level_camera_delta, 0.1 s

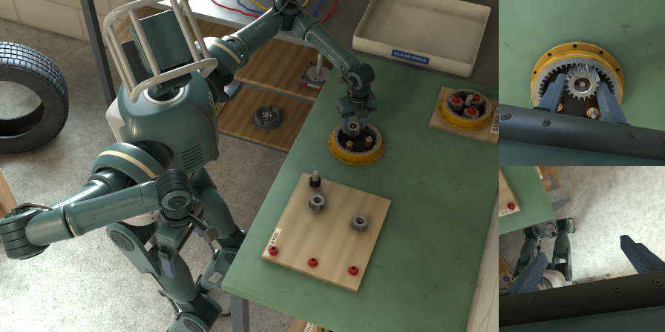R -157 1165 761, 0 100 0, -43 0 -90, 110. L 298 1450 1392, 0 100 1, 96 -1 27, 48. Base. Camera 1500, -1 76 65, 100 2 0

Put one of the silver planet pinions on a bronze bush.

R502500501500500500500 L500521500500500501489 B500500500
